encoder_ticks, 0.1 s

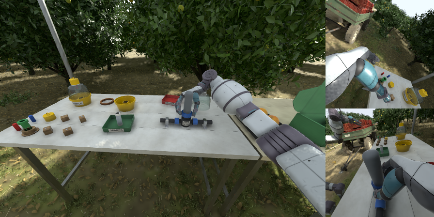R joints 106 28 -46 59 112 -107 -26, 803 -151 83, -64 16 -75, 24 97 0, 53, tips 22 21 153, 34 94 155, 9 95 155. L joints 14 74 56 140 38 -106 141, 550 591 296, 88 11 -46, 20 -97 14, 119, tips 21 13 152, 30 -130 154, 6 -130 154. Torso joints 269. Base. Head -1 30. Camera 272 -2 422, 86 -2 -51, -3 -100 0
3255,2365,1521,2719,3317,833,1755,53,22,21,153,34,94,155,9,95,155,2211,2886,2687,3641,2480,841,3653,119,21,13,152,30,-130,154,6,-130,154,269,0,0,2048,2032,2393

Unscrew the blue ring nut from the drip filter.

3205,2443,1542,2848,3314,983,1901,55,22,18,153,34,96,155,9,97,154,2212,2888,2689,3642,2482,838,3653,119,21,13,152,30,-130,154,6,-130,154,268,0,0,2048,2033,2393
